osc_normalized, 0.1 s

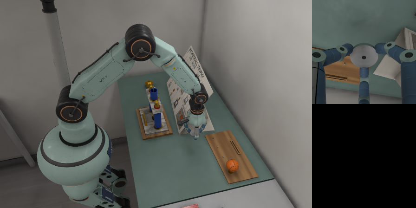R 501 -47 111, 1 0 -100, 26 96 0, 42, tips 0 -29 146, 26 14 146, -24 15 146. Base. Camera 173 -779 1010, 14 73 -66, 97 -22 -4

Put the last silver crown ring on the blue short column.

[-0.061, 0.099, 0.134, 0.000, 0.000, 0.000, 0.62, 0.000, 0.000, 0.000, 0.000, 0.000, 0.000, 0.000, 0.000, 0.000, 0.000, 0.000, 0.000]
